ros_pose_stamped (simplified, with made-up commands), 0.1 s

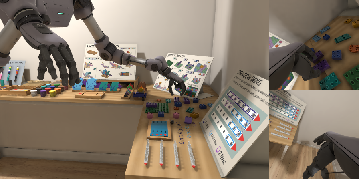R 451 -330 308, 0 0 -100, 100 0 0, 96, tips 15 -12 123, 26 105 124, 5 106 125, -16 106 122, -40 102 103. L 488 556 54, 5 2 -100, -94 -34 -5, 37, tips 15 -22 124, 23 -73 125, 5 -73 125, -11 -40 66, -27 -37 59. Base. Camera 888 -720 414, -46 85 -25, 88 48 -1
right_pose: {position: {x: 0.4506, y: -0.3304, z: 0.3076}, orientation: {x: 0.707, y: 0.707, z: 0.001, w: 0.002}}
right_gripper: {position: 0.0960}
right_thumb: {thumb_x: 0.0150, thumb_y: -0.0121, thumb_z: 0.1231}
right_index: {index_x: 0.0259, index_y: 0.1055, index_z: 0.1244}
right_middle: {middle_x: 0.0050, middle_y: 0.1064, middle_z: 0.1253}
right_ring: {ring_x: -0.0161, ring_y: 0.1062, ring_z: 0.1217}
right_little: {little_x: -0.0397, little_y: 0.1020, little_z: 0.1032}
left_pose: {position: {x: 0.4882, y: 0.5560, z: 0.0535}, orientation: {x: -0.818, y: 0.575, z: -0.014, w: 0.020}}
left_gripper: {position: 0.0367}
left_thumb: {thumb_x: 0.0153, thumb_y: -0.0215, thumb_z: 0.1238}
left_index: {index_x: 0.0229, index_y: -0.0733, index_z: 0.1251}
left_middle: {middle_x: 0.0050, middle_y: -0.0732, middle_z: 0.1253}
left_ring: {ring_x: -0.0113, ring_y: -0.0400, ring_z: 0.0661}
left_little: {little_x: -0.0270, little_y: -0.0374, little_z: 0.0595}
base: {forward: 0.0000, left: 0.0000, turn_left: 0.000}

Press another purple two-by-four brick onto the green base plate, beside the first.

right_pose: {position: {x: 0.4505, y: -0.3302, z: 0.3075}, orientation: {x: 0.707, y: 0.707, z: 0.001, w: 0.002}}
right_thumb: {thumb_x: 0.0150, thumb_y: -0.0120, thumb_z: 0.1231}
right_index: {index_x: 0.0259, index_y: 0.1054, index_z: 0.1244}
right_middle: {middle_x: 0.0050, middle_y: 0.1063, middle_z: 0.1253}
right_ring: {ring_x: -0.0161, ring_y: 0.1062, ring_z: 0.1218}
left_pose: {position: {x: 0.4879, y: 0.5552, z: 0.0533}, orientation: {x: -0.818, y: 0.575, z: -0.014, w: 0.021}}
left_gripper: {position: 0.0381}
left_thumb: {thumb_x: 0.0153, thumb_y: -0.0204, thumb_z: 0.1239}
left_index: {index_x: 0.0228, index_y: -0.0737, index_z: 0.1252}
left_middle: {middle_x: 0.0050, middle_y: -0.0733, middle_z: 0.1249}
left_ring: {ring_x: -0.0113, ring_y: -0.0400, ring_z: 0.0658}
left_little: {little_x: -0.0270, little_y: -0.0375, little_z: 0.0595}
base: {forward: 0.0001, left: 0.0000, turn_left: 0.000}
